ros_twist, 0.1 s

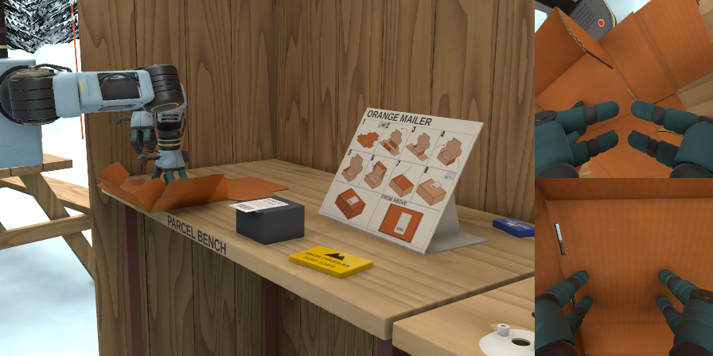R 488 31 876, 0 0 -100, 2 100 0, 82, tips 18 -49 131, 19 49 131, -19 50 131, -19 -49 131. L 496 211 962, -6 -15 -99, 58 80 -16, 11, tips 19 14 107, 19 -13 106, -19 -13 107, -19 12 107. Base. Camera -294 -1544 1289, 56 80 -20, 82 -58 0

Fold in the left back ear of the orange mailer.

right_twist: {linear: {x: 0.000, y: 0.000, z: 0.000}, angular: {x: 0.00, y: 0.00, z: 0.00}}
right_gripper: {position: 0.087}
right_thumb: {thumb_x: 0.000, thumb_y: 0.000, thumb_z: 0.000}
right_index: {index_x: 0.000, index_y: 0.000, index_z: 0.000}
right_middle: {middle_x: 0.000, middle_y: 0.000, middle_z: 0.000}
right_ring: {ring_x: 0.000, ring_y: 0.000, ring_z: 0.000}
left_twist: {linear: {x: 0.126, y: 0.055, z: -0.053}, angular: {x: -0.22, y: 0.17, z: 1.24}}
left_gripper: {position: 0.017}
left_thumb: {thumb_x: 0.000, thumb_y: 0.000, thumb_z: 0.000}
left_index: {index_x: 0.000, index_y: 0.000, index_z: 0.000}
left_middle: {middle_x: 0.000, middle_y: 0.000, middle_z: 0.000}
left_ring: {ring_x: 0.000, ring_y: 0.000, ring_z: 0.000}
cmd_vel: {linear: {x: 0.000, y: 0.000}, angular: {z: 0.00}}
